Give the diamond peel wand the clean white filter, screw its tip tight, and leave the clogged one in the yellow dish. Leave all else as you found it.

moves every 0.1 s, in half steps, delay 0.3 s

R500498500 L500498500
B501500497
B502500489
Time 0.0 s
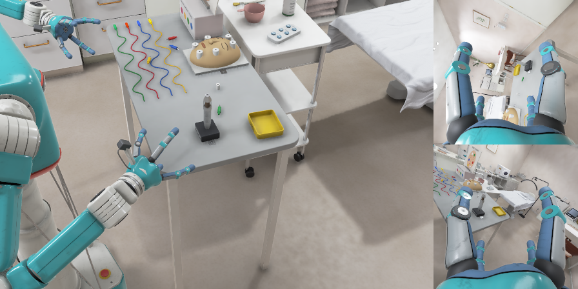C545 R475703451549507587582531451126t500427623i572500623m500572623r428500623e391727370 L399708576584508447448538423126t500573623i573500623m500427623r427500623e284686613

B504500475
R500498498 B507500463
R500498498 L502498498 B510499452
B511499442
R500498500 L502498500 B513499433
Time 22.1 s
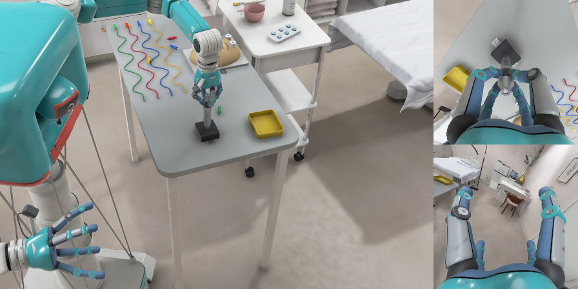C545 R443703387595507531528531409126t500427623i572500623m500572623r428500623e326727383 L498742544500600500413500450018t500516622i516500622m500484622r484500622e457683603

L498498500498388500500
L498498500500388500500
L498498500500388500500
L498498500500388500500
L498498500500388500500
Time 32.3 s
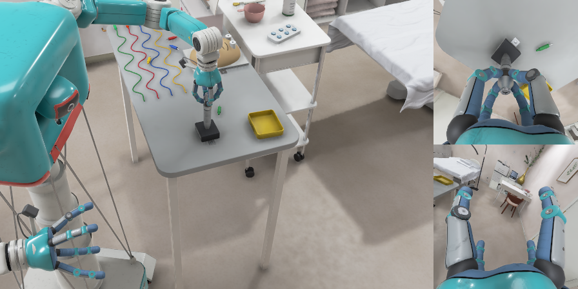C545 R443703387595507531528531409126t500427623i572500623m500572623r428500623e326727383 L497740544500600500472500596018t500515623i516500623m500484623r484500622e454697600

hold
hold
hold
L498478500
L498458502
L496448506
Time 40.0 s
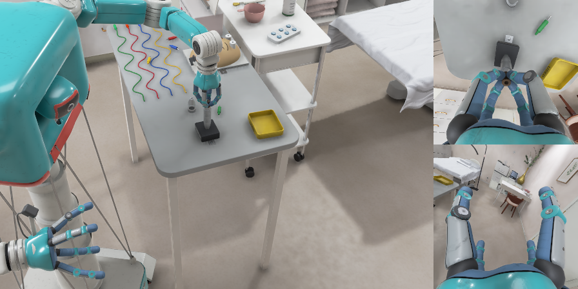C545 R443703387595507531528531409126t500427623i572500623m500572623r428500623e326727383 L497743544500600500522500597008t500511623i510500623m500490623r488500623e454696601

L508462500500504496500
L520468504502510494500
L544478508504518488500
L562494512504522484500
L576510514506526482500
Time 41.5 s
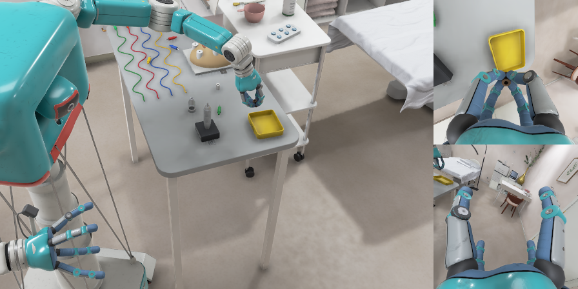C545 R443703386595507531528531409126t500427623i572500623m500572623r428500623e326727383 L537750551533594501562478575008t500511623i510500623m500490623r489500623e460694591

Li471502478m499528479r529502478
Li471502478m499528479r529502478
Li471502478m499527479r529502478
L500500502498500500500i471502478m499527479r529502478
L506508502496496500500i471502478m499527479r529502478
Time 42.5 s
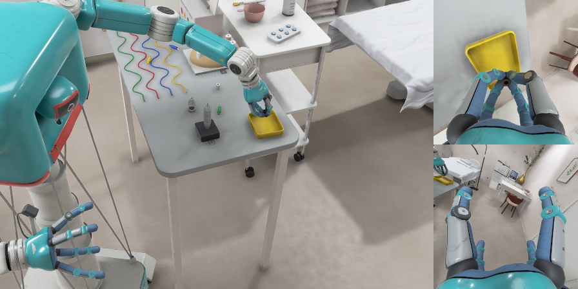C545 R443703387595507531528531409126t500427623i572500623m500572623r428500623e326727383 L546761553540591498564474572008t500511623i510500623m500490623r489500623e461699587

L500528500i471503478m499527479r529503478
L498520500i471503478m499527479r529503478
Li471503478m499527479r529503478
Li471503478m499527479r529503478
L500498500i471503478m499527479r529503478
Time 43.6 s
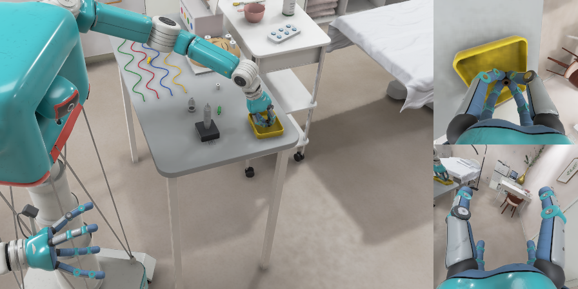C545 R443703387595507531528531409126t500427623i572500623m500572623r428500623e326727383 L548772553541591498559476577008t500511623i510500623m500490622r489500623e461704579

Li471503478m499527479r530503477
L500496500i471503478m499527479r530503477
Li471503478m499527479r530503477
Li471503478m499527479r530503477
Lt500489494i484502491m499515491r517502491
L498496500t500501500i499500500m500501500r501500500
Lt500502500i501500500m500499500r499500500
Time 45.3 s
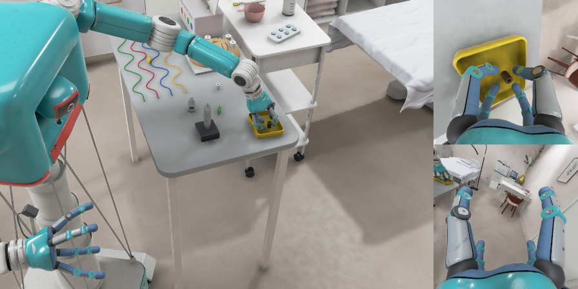C545 R443703387595507531528531409126t500427623i572500623m500572623r428500623e326727383 L548771553541591498559476577036t500525623i525500623m500475623r475500623e462704579

L498494500
hold
hold
hold
L500476500
L496454504498498500500
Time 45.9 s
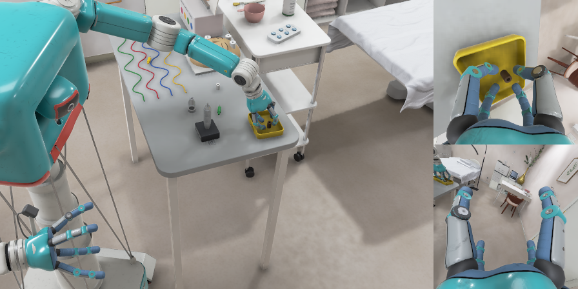C545 R443703387595507531528531409126t500427623i572500623m500572623r428500623e326727383 L548771553541591498559476577037t500525623i525500623m500475623r475500623e462703579

L488440516496488502500
L474438530496480506500
L466440542494472508500
L460448550492468510500
L456464556492466510500
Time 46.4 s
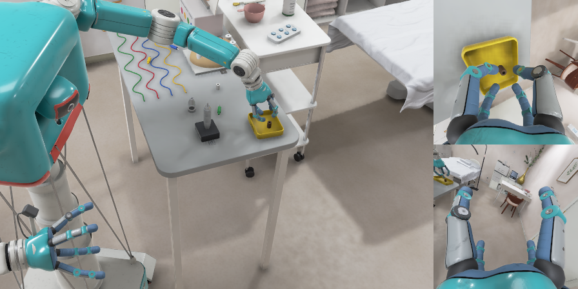C545 R443703387595507531528531409126t500427623i572500623m500572623r428500623e326727383 L547761555540592499554478581037t500525623i525500623m500475623r475500623e461700584

L452478560492466510500
L448488564492466510500
L446496568492466510500
L448500568492466510500
L448502566492466510500
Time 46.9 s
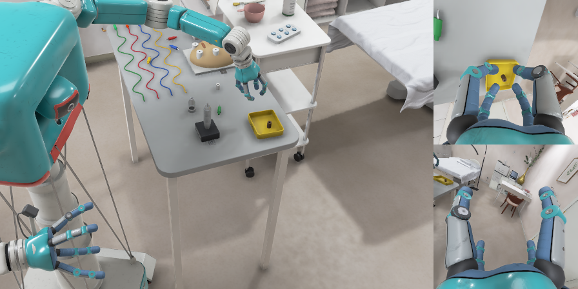C545 R443703387595507531528531409126t500427623i572500623m500572623r428500623e326727383 L535751570531595503529487595037t500525623i525500623m500475623r475500623e455696600

L450506564492466510500
L450512562492468512500
L454516558492470518500
L460516554492470520500
L464518548492474520500
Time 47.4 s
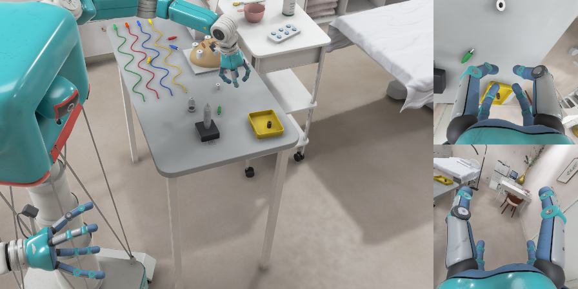C545 R443703387595507531528531409126t500427623i572500623m500572623r428500623e326727383 L521753588521598505498496600037t500525623i525500623m500475623r475500623e445694613

L468520544492476518500
L474516534494482514500
L482510524498488510500
L490504512500494506500
hold
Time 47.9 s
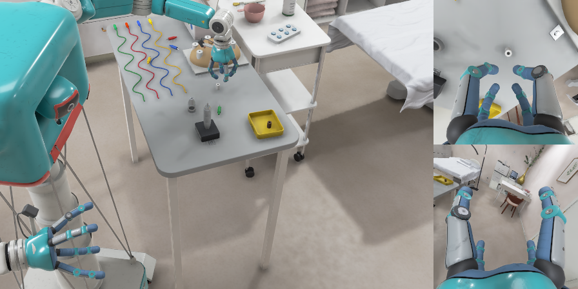C545 R443703387595507531528531409126t500427623i572500623m500572623r428500623e326727383 L510758601504600500474501596037t500525623i525500623m500475623r475500623e439694618

hold
hold
L496518504t500498500i497500499m500504499r504500499
L490538508t500492497i487500495m500513495r514500495
L490548508t500497499i495500499m500505499r506500498
L492546506t500491496i487500495m500512495r513500494
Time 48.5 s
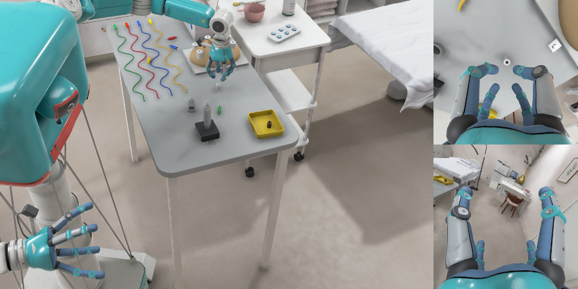C545 R443703387595507531528531409126t500427623i572500623m500572623r428500623e326727383 L508759603500600500470500595037t500525623i525500623m500475623r475500623e438695618

L496542502t500503502i506500503m500494503r493500503
L498534500i507500503r492500503
L498520500
hold
hold
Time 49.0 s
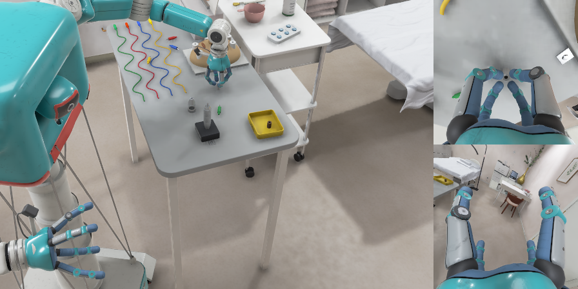C545 R443703387595507531528531409126t500427623i572500623m500572623r428500623e326727383 L506771605500600500470500595019t500518620i515500620m500485620r486500620e437700617

Lt500496500i496500500m500504500r503500500
Lt500495500i495500500m500505500r504500500
Lt500495500i495500500m500506500r504500500
Lt500495500i495500500m500506500r504500500
L500498500t500495500i495500500m500506500r504500500
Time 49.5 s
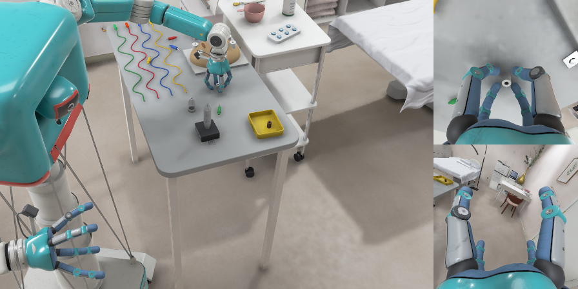C545 R443703387595507531528531409126t500427623i572500623m500572623r428500623e326727383 L506774604500600500470500595029t500521623i521500623m500479623r478500623e437701617

Lt500495500i495500500m500506500r504500500
Lt500495500i495500500m500506500r505500500
Lt500495500i495500500m500506499r505500500
Lt500500499i494500500m500501499r505500500
Li499500499r503500500
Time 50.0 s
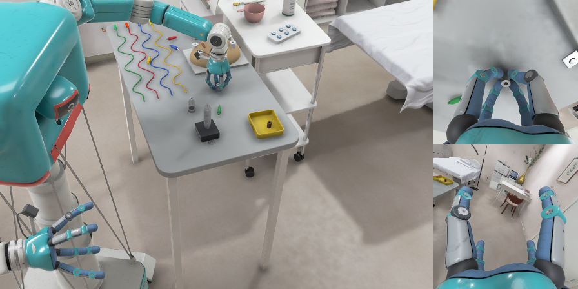C545 R443703387595507531528531409126t500427623i572500623m500572623r428500623e326727383 L506774605500600500470500595013t500513623i514500623m500487624r484500623e437701616

Lt500490495i488500493m500514493r510500494
Lt500483491i479500486m500524486r520500487
Lt500479487i472500479m500530479r527500480
hold
Li473500480r525500482
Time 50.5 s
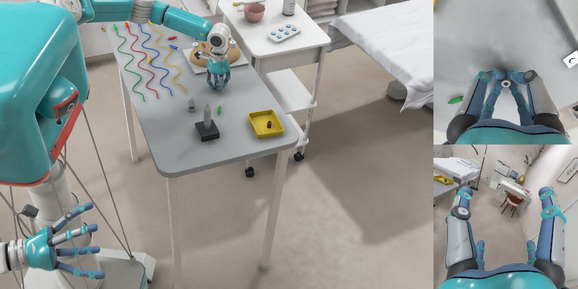C545 R443703387595507531528531409126t500427623i572500623m500572623r428500623e326727383 L506774605500600500470500595009t500511623i511500623m500488623r488500623e437701616

Li473500481
hold
L500494500
L498474498
L498452492
L494434472500510500500
L492424450498522500500
L490416436500528500500
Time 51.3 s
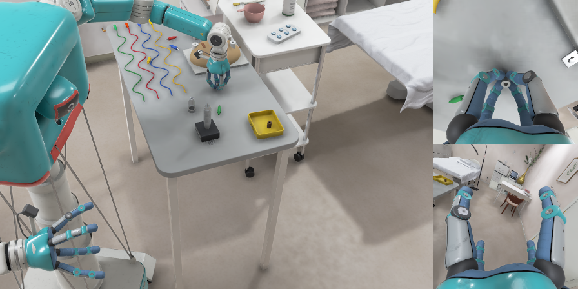C545 R443703387595507531528531409126t500427623i572500623m500572623r428500623e326727383 L506772604500600500470500595008t500511623i510500623m500489623r489500622e437700617

L488416430500528500500
L488418430500528500500
L488418428500530500500
L488422424500530502500
L486432418500530502500
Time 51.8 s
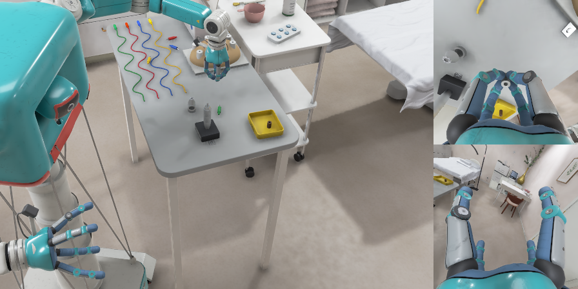C545 R443703387595507531528531409126t500427623i572500623m500572623r428500623e326727383 L504752591501600500488500599008t500511623i510500623m500489623r489500622e438692620

L486448408500524500500
L484464402500516500500
L484478398500510500500
L486492400500508500500
L488504418498506500500
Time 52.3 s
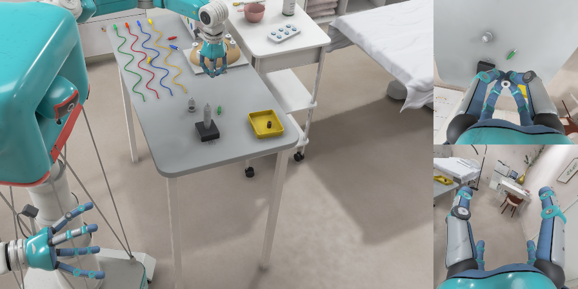C545 R443703387595507531528531409126t500427623i572500623m500572623r428500623e326727383 L501734569500600500514500599008t500511623i510500623m500489623r489500622e446687615

L490512440498506500500
L492522466
L496526486
L498518496
hold
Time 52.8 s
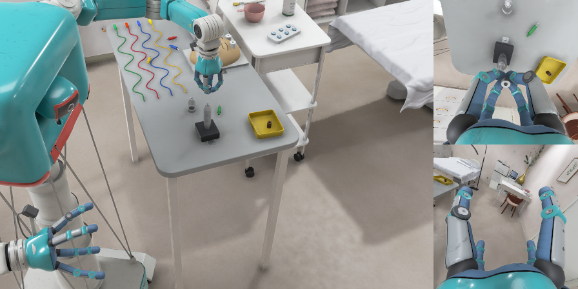C545 R443703386595507531528531409126t500427623i572500623m500572623r428500623e326727383 L498733546500600500522500598008t500511623i510500623m500489623r489500622e455690603

L500498500
hold
hold
L498506500
L498514500
L498518500
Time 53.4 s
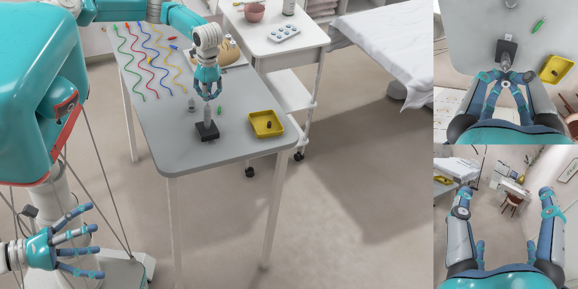C545 R443703387595507531528531409126t500427623i572500623m500572623r428500623e326727383 L498737544500600499522501597008t500511623i510500623m500489623r489500622e455693601

L500516500
L500514500
L498512500
L498514500
L500514500
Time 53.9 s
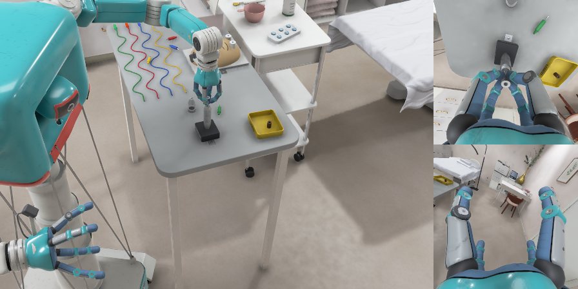C545 R443703387595507531528531409126t500427623i572500623m500572623r428500623e326727383 L498741544500600499522500597008t500511623i510500623m500489623r489500622e455694601

L500514500
L500514500
hold
hold
hold
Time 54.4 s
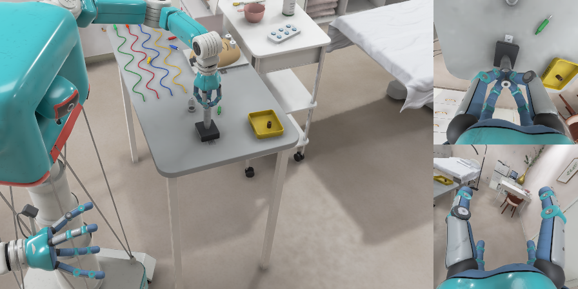C545 R443703387595507531528531409126t500427623i572500623m500572623r428500623e326727383 L498744544500600499522500597008t500511623i510500623m500489623r489500622e454696601

L500502500t500490495i485500492m500516492r514500493
L500498500t500500501i499500500m500501500r501500500
L500498500t500501500i501500500m500499500r499500500
Lt500502499i502500499m500498499r498500499
Lt500503499i503500499m500497499r497500499
Lt500508500i508500500m500491500r492500500
Lt500515500i516500500m500483500r484500501
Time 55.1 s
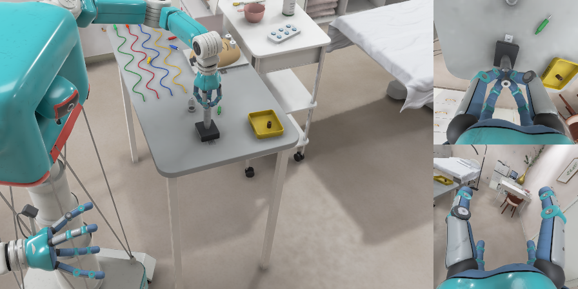C545 R443703386595507531528531409126t500427623i572500623m500572623r428500623e326727383 L498744544500600499522500597011t500513624i512500624m500488624r487500623e454696601

Lm500486500r487500501
Li509500500m500492500
L498496500
L498482502
L496462506500498500500
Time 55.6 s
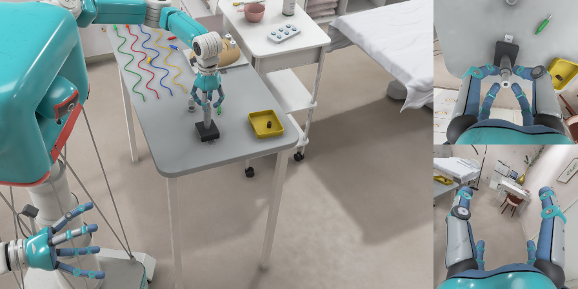C545 R443703387595507531528531409126t500427623i572500623m500572623r428500623e326727383 L498744544500600499522500597038t500526623i525500623m500474623r474500623e454696601

L488454526500490500500
L474458554500482500500
L462478578500476500500
L456500590500474500500
L458526588500472502500
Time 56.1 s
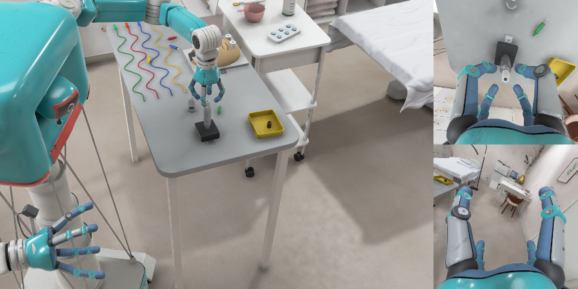C545 R443703386595507531528531409126t500427623i572500623m500572623r428500623e326727383 L497738546500600499519500598043t500529623i529500623m500472623r471500623e454693603

L462548580500472502500
L472568560500472500500
L484578536500474500500
L492572518500480500500
L496554508500486500500
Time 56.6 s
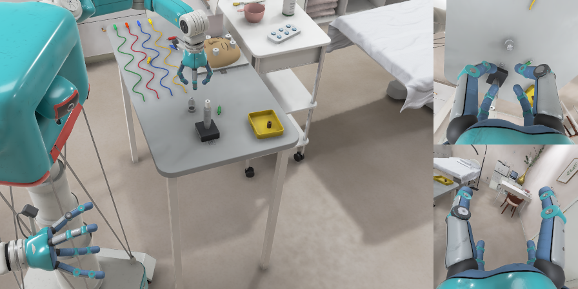C545 R443703387595507531528531409126t500427623i572500623m500572623r428500623e326727383 L486741568500600500495500600043t500529623i529500623m500472623r471500623e437690621

L498530504502492500500
L498510502
L498500500500500500500
hold
Lt500499500i499500500m500501500r501500500
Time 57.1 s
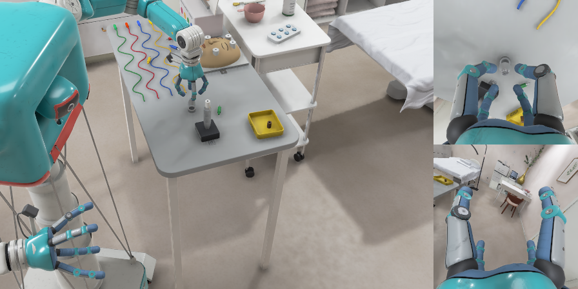C545 R443703387595507531528531409126t500427623i572500623m500572623r428500623e326727383 L483758574500600500478500598043t500529623i529500623m500472623r471500623e432696623

L500508500t500497500i496500499m500505499r505500499
L500522498t500500501i500500501m500501500r501500500
L500534498t500500501i500500501
L500538498
L498538498t500499500
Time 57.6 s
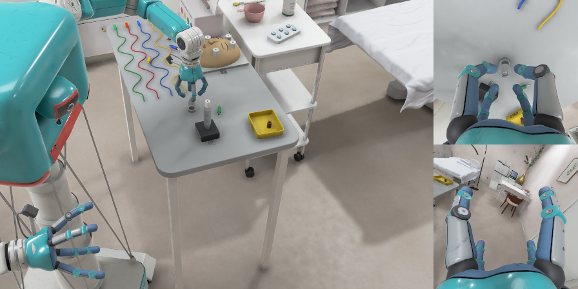C545 R443703387595507531528531409126t500427623i572500623m500572623r428500623e326727383 L483760574500600500478500598040t500527623i527500622m500474623r473500623e431697623

L498534498
L498522500
hold
hold
Lt500497499i497500499m500502500r501500500
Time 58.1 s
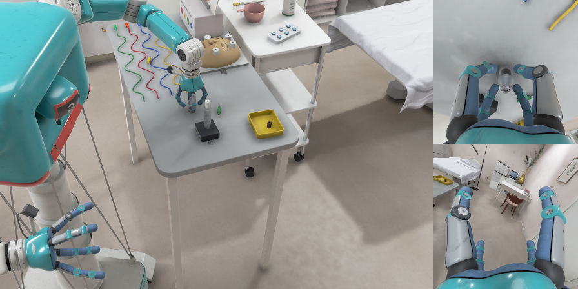C545 R443703387595507531528531409126t500427623i572500623m500572623r428500623e326727383 L483770573500600500478500598040t500527624i528500624m500473623r473500623e431702621

Lt500494499i494500499m500505500r505500500
Lt500494500i494500500
Lt500495500m500505500r505500500
Lt500496500i495500500m500505500r505500500
Lt500495500i495500500m500505500r505500500
Lt500495500i495500500m500505500r505500500
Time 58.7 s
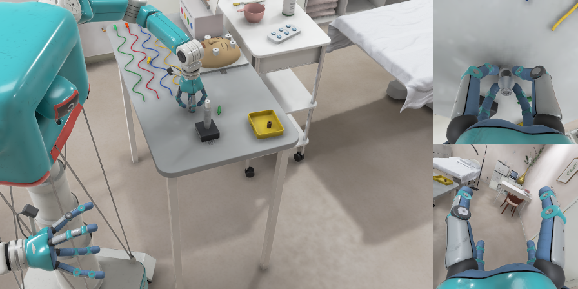C545 R443703387595507531528531409126t500427623i572500623m500572623r428500623e326727383 L483770573500600500478500598032t500522623i523500623m500477623r476500623e431702621

Lt500495500i495500500m500505500r505500500
Lt500501500i494500500m500501500r503500500
Lt500492496i488500495m500513494r511500495
Lt500481489i475500484m500527483r525500484
Lt500473482i465500472m500536472r535500473
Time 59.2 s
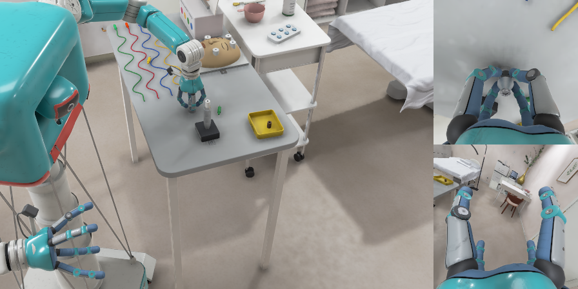C545 R443703387595507531528531409126t500427623i572500623m500572623r428500623e326727383 L483770573500600500478500598022t500517624i518500624m500481624r482500624e431702621

Lt500474481i465500471m500536471r535500472
Lt500474482i466500472m500535472r535500473
Lr534500474
Lt500475483
hold
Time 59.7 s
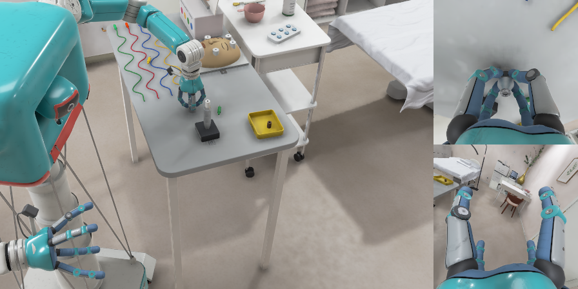C545 R443703387595507531528531409126t500427623i572500623m500572623r428500623e326727383 L483770573500600500478500598018t500515622i515500623m500483623r483500622e431702621

hold
L500484500
L500464500
L500438498
L500420496500498500500
L502408494500496500500
L504402492500496500500
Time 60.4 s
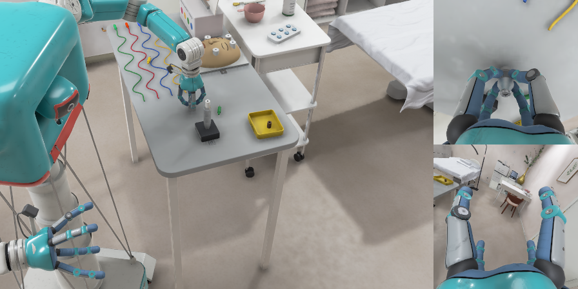C545 R443703387595507531528531409126t500427623i572500623m500572623r428500623e326727383 L483767573500600500478500598018t500515622i515500623m500483623r483500622e431701621

L506402484500496500500
L512406474500496500500
L522420454500494500500
L530440434
L538460422500496502500
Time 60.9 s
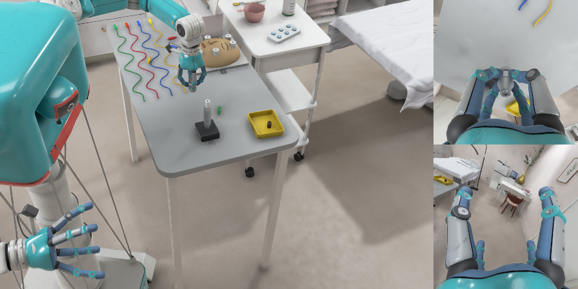C545 R443703387595507531528531409126t500427623i572500623m500572623r428500623e326727383 L484743571500600500476500597018t500515622i515500623m500483623r483500622e434691623

L540478416500496500500
L536490424500496500500
L528498438
L518510462500498498500
L506520482
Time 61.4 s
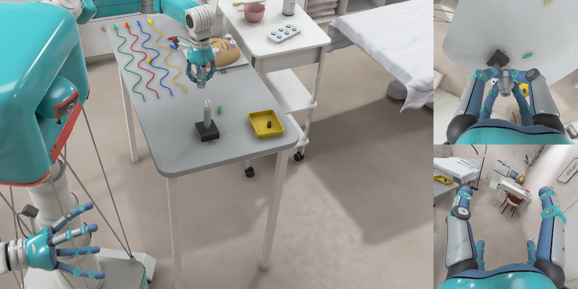C545 R443703386595507531528531409126t500427623i572500623m500572623r428500623e326727383 L493729553500600500472500596018t500515622i515500623m500483623r483500622e450690609

L500518496
L500508500498500500500
hold
hold
L498506500500498500500
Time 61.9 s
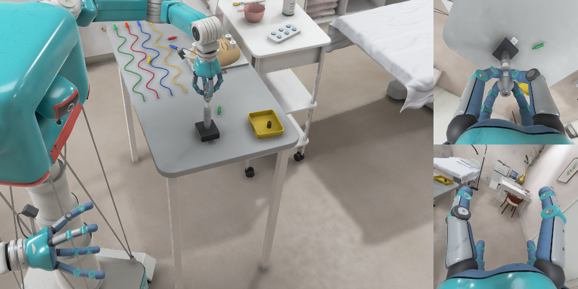C545 R443703387595507531528531409126t500427623i572500623m500572623r428500623e326727383 L497732544500600500470500595018t500515622i515500623m500483623r483500622e456692601

L496516500
L498524500
L500526500
L500522500
L498516500i466500472m499535473
